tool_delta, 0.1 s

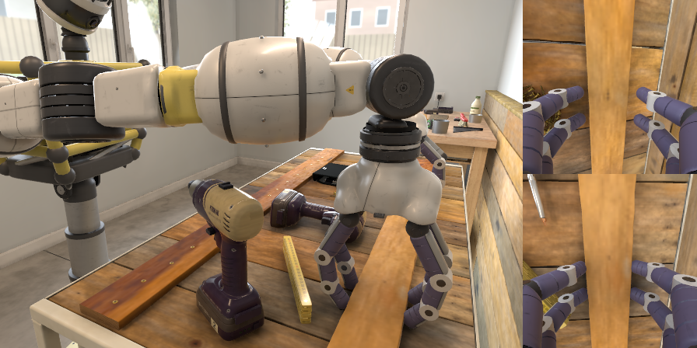R 201 362 498, 5 100 -1, 89 -5 -46, 80, tips 29 -55 234, 29 51 235, -29 51 234, -29 -55 234. L 437 342 964, 26 96 -13, 85 -29 -44, 99, tips 29 62 234, 29 -62 234, -29 -62 235, -29 62 235. Camera 1289, 0 30 96, 100 -1 0

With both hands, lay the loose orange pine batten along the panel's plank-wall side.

R502500500502499500486t500505499i500492499m500492499r500509499 L499500500500500500501t500500500i500500500m500499500r500501500
